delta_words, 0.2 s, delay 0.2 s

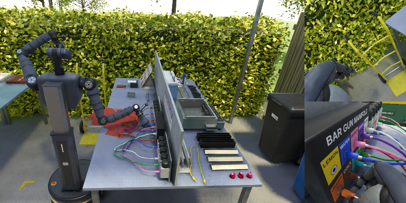R 26 1022 1509, 58 81 9, 15 0 -99, 0, tips 17 37 124, 16 58 125, 7 45 63, -10 43 55, -22 42 51. L -891 493 1994, 0 100 0, 6 0 -100, 96, tips 15 12 123, 21 -106 124, 4 -106 125, -13 -107 122, -28 -104 102. Base. Camera 1081, 2 45 89, 100 -4 0

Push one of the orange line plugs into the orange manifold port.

R right 9 tipaway 0t502532484i506469483m500500500r500500500l500500500 L right 1 B500500500
